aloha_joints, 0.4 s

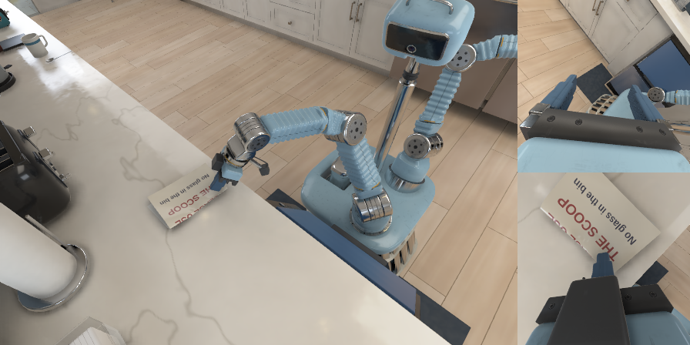R joints 36 -30 -57 69 -38 76 24, -252 -604 942, -35 -42 -84, -77 63 0, 0. L joints -14 -14 -23 86 26 89 127, 381 294 964, 35 -73 -59, -74 -60 30, 94. Torso joints 252. Camera 224 -837 1591, -49 41 -76, 71 70 -8
[-0.251, -0.244, -0.405, 1.510, 0.447, 1.547, 2.223, 1.00, 0.621, -0.525, -0.995, 1.196, -0.670, 1.332, 0.419, 0.00, 0.252]

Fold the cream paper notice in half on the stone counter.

[-0.251, -0.244, -0.406, 1.510, 0.447, 1.547, 2.222, 1.00, 0.358, -0.459, -1.204, 1.014, -0.674, 1.304, 0.372, 0.00, 0.252]
